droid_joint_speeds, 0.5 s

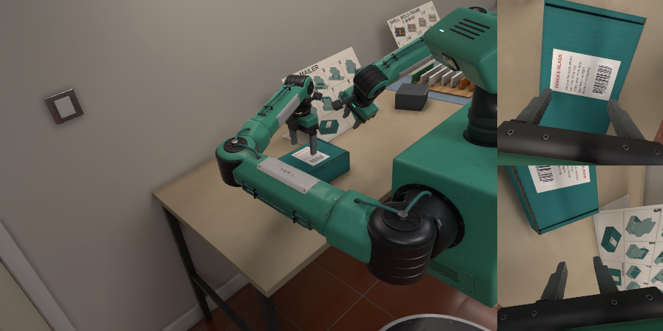R joints 119 45 -108 128 74 -89 -1, 537 -216 960, 52 -24 -82, 84 -7 54, 40. L joints 95 8 -86 79 93 -95 -23, 610 -60 912, 2 0 -100, -100 8 -2, 86. Torso joints 490. Base. Camera -179 680 1543, 71 -46 -53, -62 -77 -17

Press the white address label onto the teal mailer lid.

[-0.01, 0.01, 0.00, 0.00, -0.01, 0.01, 0.00, 0.63, 0.10, 0.37, 0.09, 0.28, 0.11, -0.13, -0.06, 0.22, 0.003, 0.000, 0.000, 0.000]
